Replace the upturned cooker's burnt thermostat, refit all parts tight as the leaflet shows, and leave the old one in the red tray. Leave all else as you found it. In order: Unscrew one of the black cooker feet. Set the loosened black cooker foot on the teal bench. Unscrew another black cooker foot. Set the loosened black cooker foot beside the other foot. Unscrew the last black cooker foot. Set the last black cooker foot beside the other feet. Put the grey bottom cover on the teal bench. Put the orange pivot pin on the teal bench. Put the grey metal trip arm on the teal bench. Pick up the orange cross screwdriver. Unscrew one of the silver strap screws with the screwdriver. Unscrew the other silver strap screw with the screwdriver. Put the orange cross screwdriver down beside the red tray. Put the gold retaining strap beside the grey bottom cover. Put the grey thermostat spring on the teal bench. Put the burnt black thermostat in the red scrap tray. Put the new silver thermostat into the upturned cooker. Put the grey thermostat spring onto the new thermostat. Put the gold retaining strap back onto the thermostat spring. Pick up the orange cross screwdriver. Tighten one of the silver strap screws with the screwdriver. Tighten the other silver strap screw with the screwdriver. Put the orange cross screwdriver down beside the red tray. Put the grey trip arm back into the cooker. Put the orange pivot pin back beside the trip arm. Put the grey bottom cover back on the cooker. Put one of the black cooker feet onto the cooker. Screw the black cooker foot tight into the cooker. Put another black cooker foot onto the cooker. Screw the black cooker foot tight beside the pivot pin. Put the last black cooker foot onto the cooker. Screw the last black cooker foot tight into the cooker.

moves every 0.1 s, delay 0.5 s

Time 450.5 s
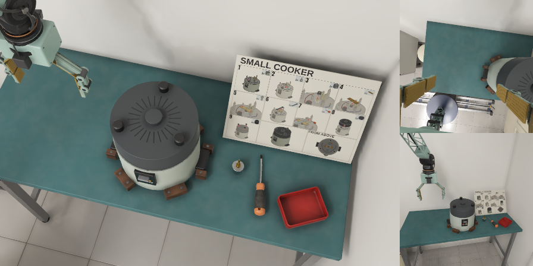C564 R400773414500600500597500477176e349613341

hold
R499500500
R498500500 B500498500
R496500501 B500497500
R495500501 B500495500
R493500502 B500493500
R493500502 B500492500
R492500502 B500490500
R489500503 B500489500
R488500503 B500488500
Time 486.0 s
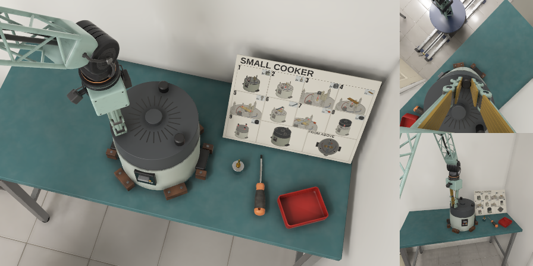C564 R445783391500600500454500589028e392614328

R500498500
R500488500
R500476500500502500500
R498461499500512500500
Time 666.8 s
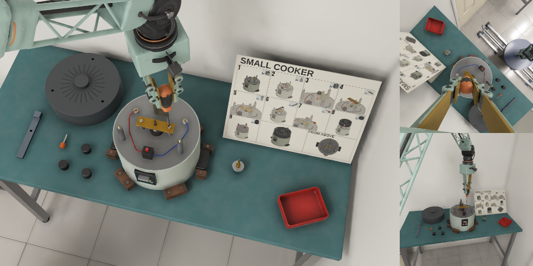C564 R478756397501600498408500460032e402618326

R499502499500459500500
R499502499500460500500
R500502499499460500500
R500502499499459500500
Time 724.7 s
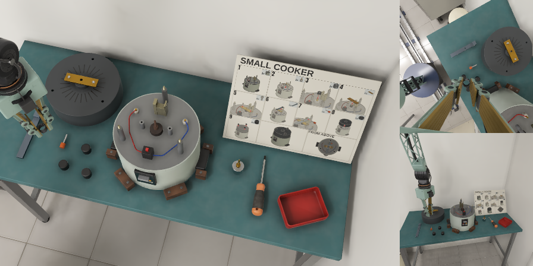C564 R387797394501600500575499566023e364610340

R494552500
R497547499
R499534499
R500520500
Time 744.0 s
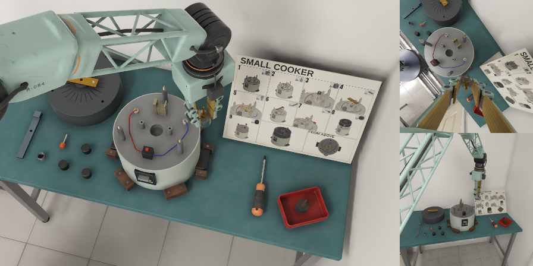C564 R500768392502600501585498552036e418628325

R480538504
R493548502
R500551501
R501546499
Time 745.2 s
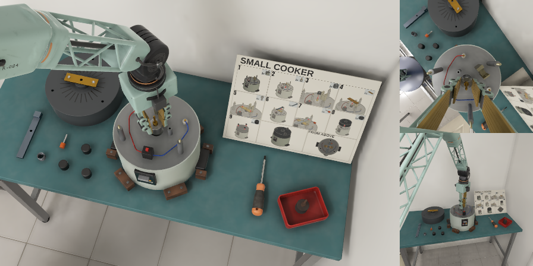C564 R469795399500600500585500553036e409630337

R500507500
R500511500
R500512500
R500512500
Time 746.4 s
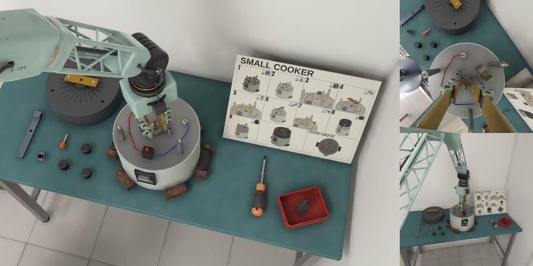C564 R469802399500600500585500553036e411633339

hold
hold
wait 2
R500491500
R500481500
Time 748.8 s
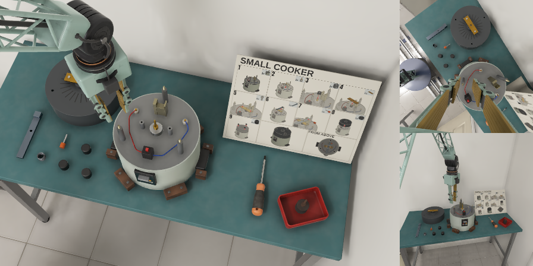C564 R441774397502600500582498557040e386611328

R451521497500497502500
R453525497500497502500
R456531498500497502500
R458534497500497502500
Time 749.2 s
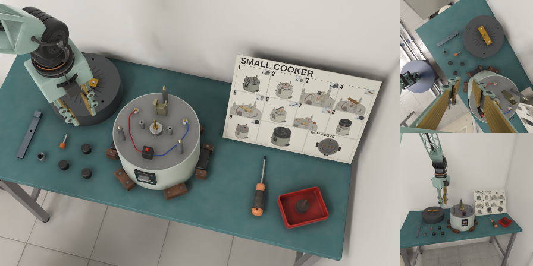C564 R418778396502600500580498560040e374606328

R463539498500497502500
R469543499500497502500
R474547499
R479550499501498502500
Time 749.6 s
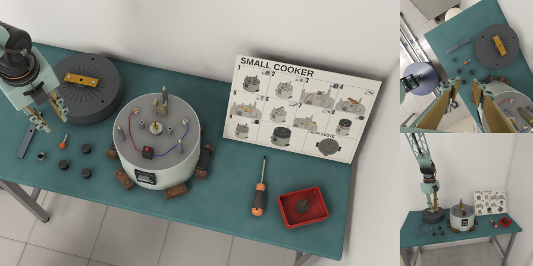C564 R397787395502600500577498564040e366606332

R485552498
R490551499501499501500
R494545500
R497535499
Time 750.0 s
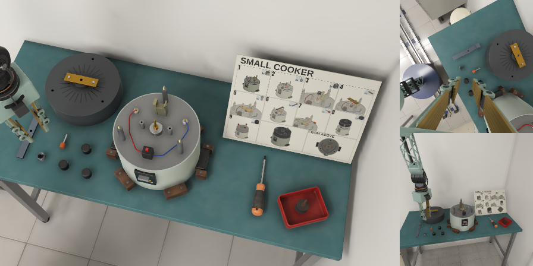C564 R381803394502600500574499567040e362613344

R499519499
hold
hold
R500500500
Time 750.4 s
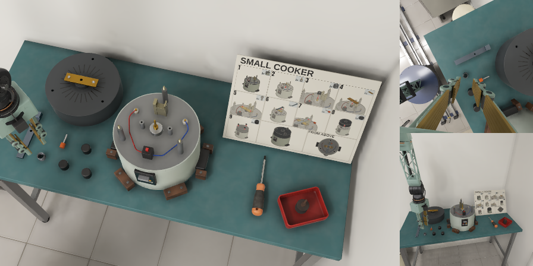C564 R374824394501600500573500569040e363627361

hold
hold
hold
R500504500
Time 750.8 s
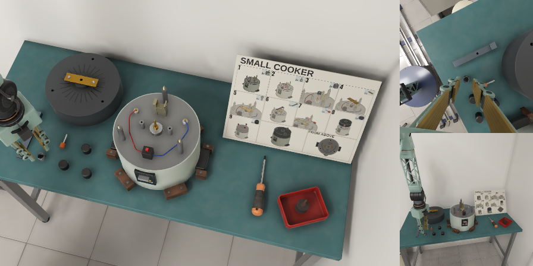C564 R373834393500600500573500569040e365634368

R499510500
R499520500
R500527500
R500523500
R500514500
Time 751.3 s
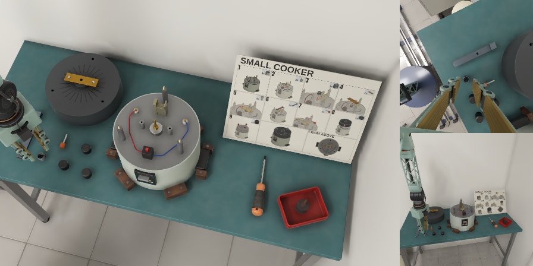C564 R373834393500600500573500569040e365634368

hold
hold
hold
R500500500500500500460
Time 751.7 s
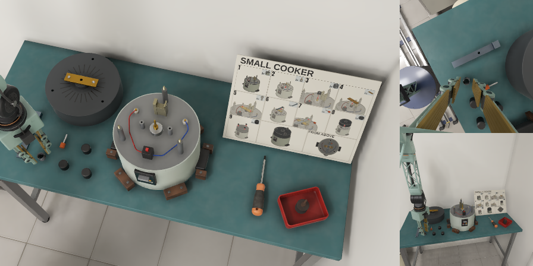C564 R373841393500600500573500569040e367641373

hold
hold
hold
hold
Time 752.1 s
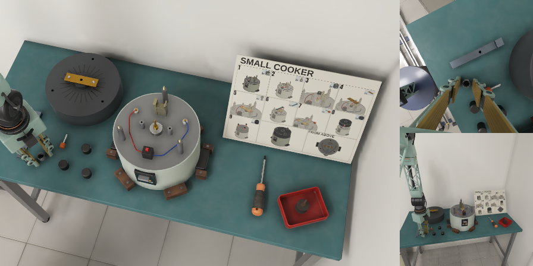C564 R373845394500600500573500569040e367644376

hold
hold
hold
R501481500
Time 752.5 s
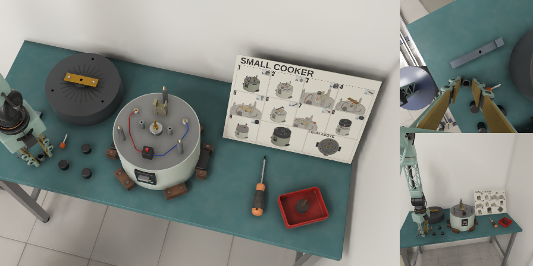C564 R373845394500600500573500569031e367644376

R502461500
R504447499
R507447500
R511446500
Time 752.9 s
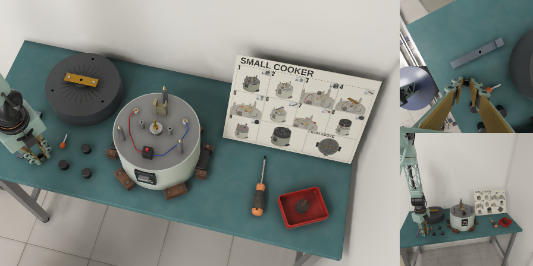C564 R373845394500600500573500569023e367644376

R515446501
R520449502
R525451502
R531454502
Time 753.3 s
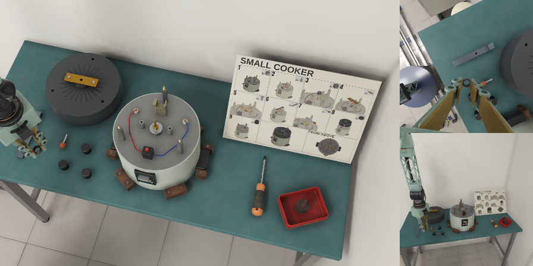C564 R374829393501600501573499569023e365632366

R535457502
R541461503499502499500
R545466503499503499500
R549471503499504499500
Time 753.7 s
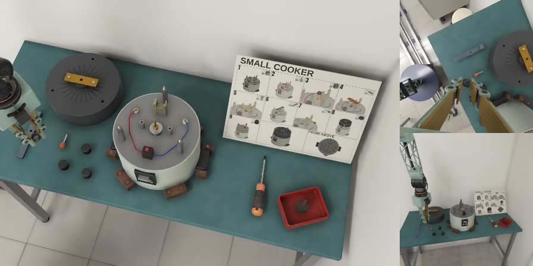C564 R381806394500600501573499569023e363616348

R551476503500504499500
R553480504500504499500
R554484504500504498500
R556488504499505498500
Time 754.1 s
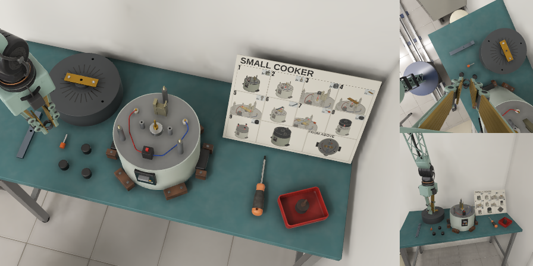C564 R397788395499600501574500567023e367607334

R556491504500505498500
R557494504500504498500
R557496503500504498500
R558499503500505498500
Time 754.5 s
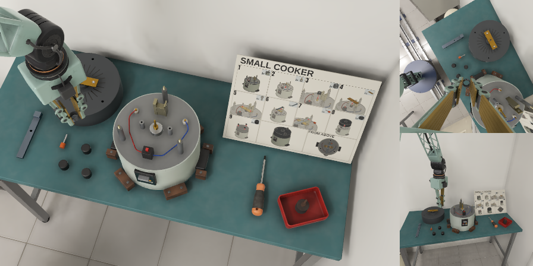C564 R418778396499600501577501563023e375606328

R557503504500505498500
R551512504
R543522503500502498500
R527529502
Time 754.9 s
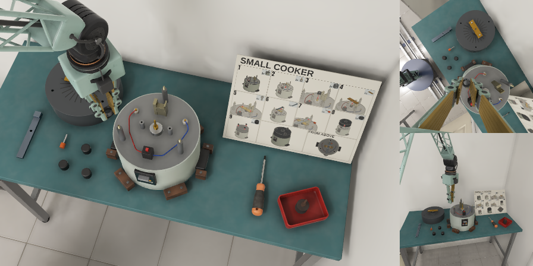C564 R442773397498600500581501558023e386610327

R511530500501501497500
R501519500
R499507500
hold
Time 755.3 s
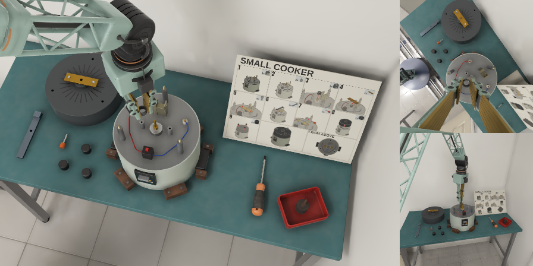C564 R464776398498600500584502554023e400619330

hold
R500501501
hold
hold
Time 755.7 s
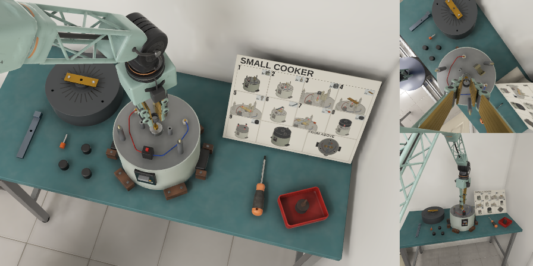C564 R469785399500600500585500553023e406625333

hold
R500504500
R500509500
R500515500
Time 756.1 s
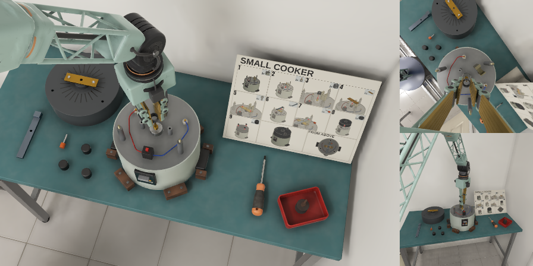C564 R469785399500600500585499553023e406625333

R500519500
R500521500
R500521500
R500517500
R500514500
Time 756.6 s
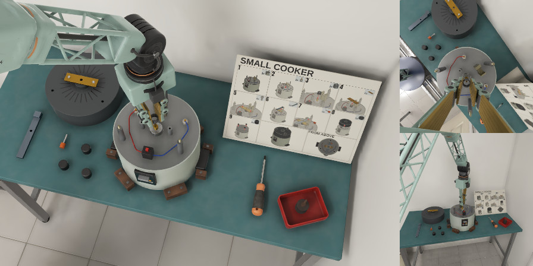C564 R469787399500600500585500553023e406626334

R500508500
hold
hold
hold
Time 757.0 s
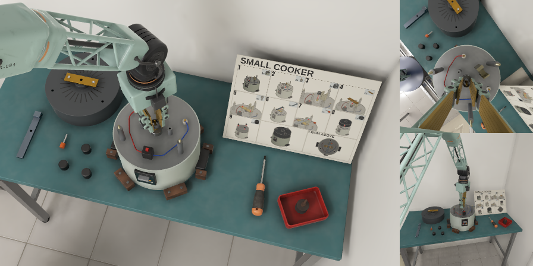C564 R469796399500600500585500553023e409630337

R500501500500500500514
hold
hold
hold
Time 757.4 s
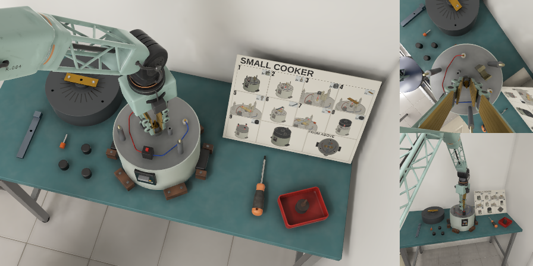C564 R469799399500600500585500553023e410631338

hold
hold
R500491500
R500482500
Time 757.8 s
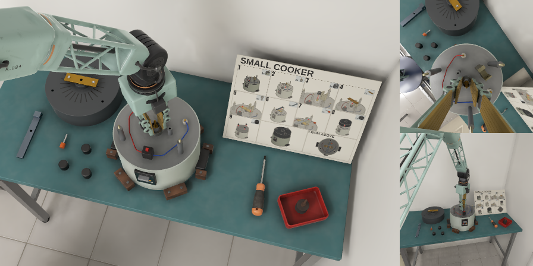C564 R469799399500600500585499553035e410631338

R500473500
R500471500
R500465500
R498462501
R489466509499504501500
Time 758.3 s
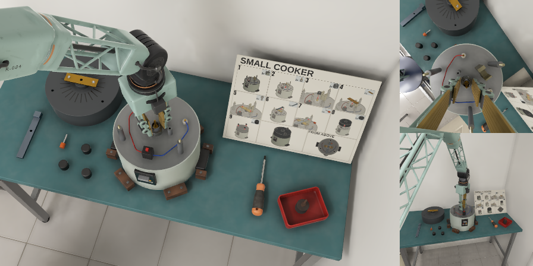C564 R469798399500600500585499553037e410631338

R478474518499508501540
R468485528499512500540
R462493532500514500540
R459500534500515501540
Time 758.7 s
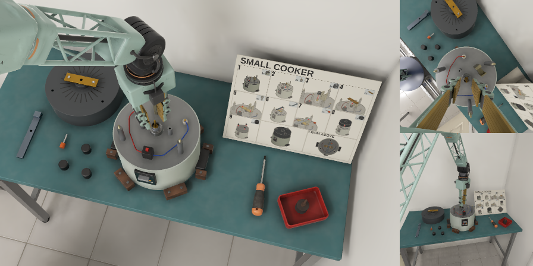C564 R469786399501600501585499553037e405625333

R459502534500515501540
R459504534500515501540
R458506534501515501533
R459508534501514501500
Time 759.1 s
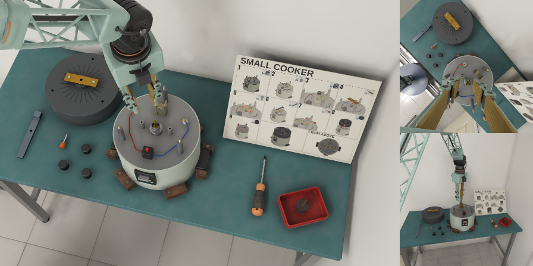C564 R460774405501600500590499543050e397620333

R459509534501514501500
R460513533501514501500
R461517532501515501500
R463522531501515501500
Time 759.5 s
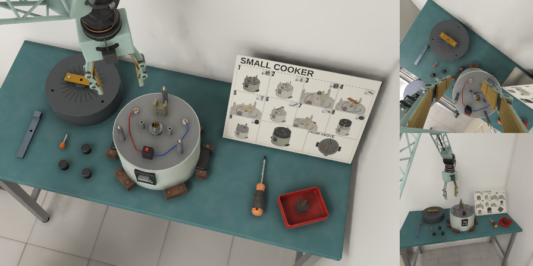C564 R443774420501600499598499522107e388620341

R465527530501514501500
R468532527502511501500
R471537524502507501500
R478544518502503501500
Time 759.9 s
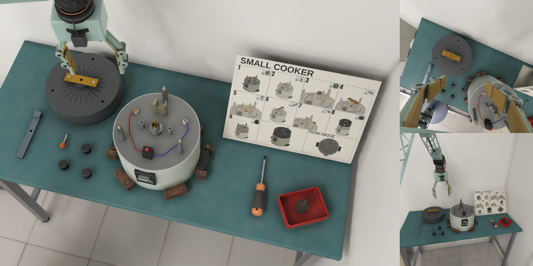C564 R426778434501600499600499500126e380624351

R484547513
R491543508
R496534504
R499520500
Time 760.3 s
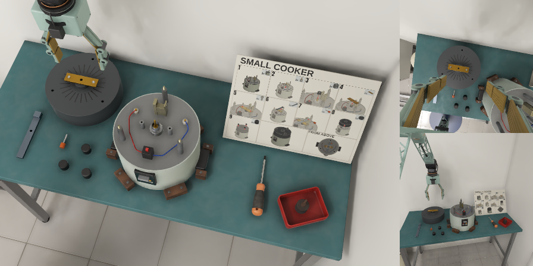C564 R411789447501600498598499479126e374632362

hold
hold
hold
hold
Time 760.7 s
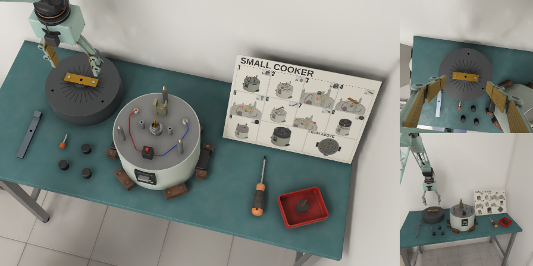C564 R403808453501600499597499476126e372643373

hold
hold
R500504500
R500510500500499500500
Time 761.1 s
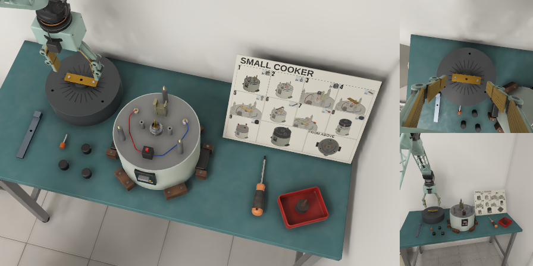C564 R403812453500600500597500477126e373645375

R500523500
R500532500
R500528501
R500515500
R500504500
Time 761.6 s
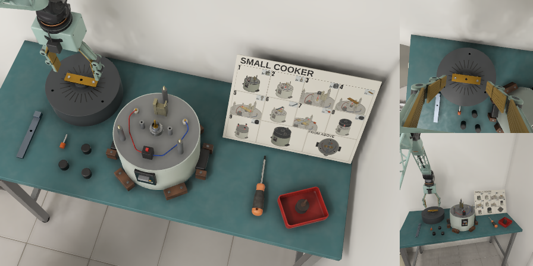C564 R403813453500600500597500477126e373645375

hold
hold
R500500500500500500460
R500500500500500500460
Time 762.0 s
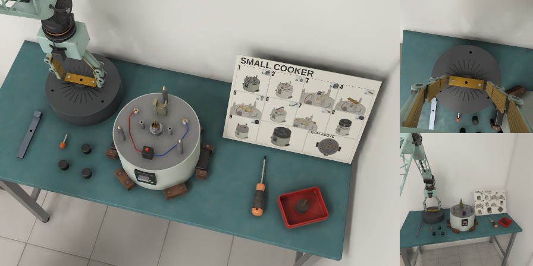C564 R403824453500600499597500478126e375652379

R500500500500500500460
R500499500500500500460
R500500500500500500460
R500500500500500500490
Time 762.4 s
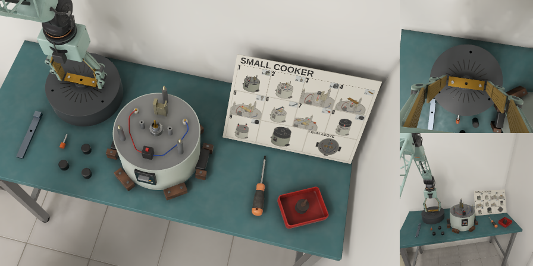C564 R403825453500600500597500478126e375653380

R500500500500500500490
R500500500500500500490
hold
hold
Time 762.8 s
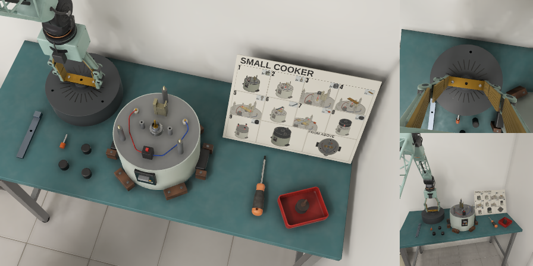C564 R403825453500600500597500478109e375653380

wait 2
R501480499
R503460498
R506445495
R509447492
R515448487
R521449482
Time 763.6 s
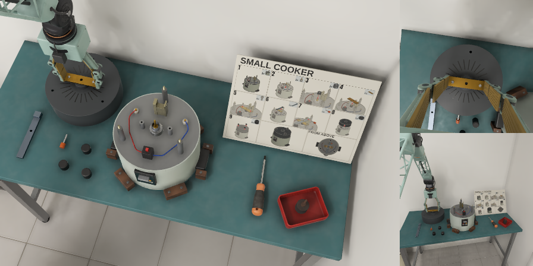C564 R403825453500600500597500478109e375653380

R527456478
R531460474
R536466470
R539472467
